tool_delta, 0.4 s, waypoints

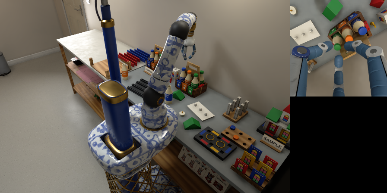R 254 637 1270, -1 100 0, 47 1 88, 26, tips 0 -21 147, 18 10 146, -18 11 147. Base. Camera 947, -2 60 80, 100 4 0

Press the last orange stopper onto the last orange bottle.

R474574543499499535499i499500500m500500500 B500500500
